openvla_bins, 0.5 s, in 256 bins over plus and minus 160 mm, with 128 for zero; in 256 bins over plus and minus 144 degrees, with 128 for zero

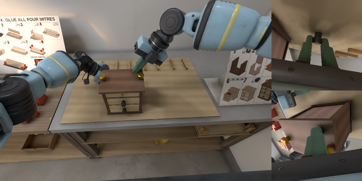R 2 -85 501, -54 55 63, 84 31 45, 0. L -102 -48 678, 75 41 53, -5 -75 66, 19. Base. Head -3 50. Camera 519, 0 -64 -77

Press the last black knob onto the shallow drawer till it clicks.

128 128 128 128 128 128 0 125 119 113 130 128 130 30 128 128 128 128 128
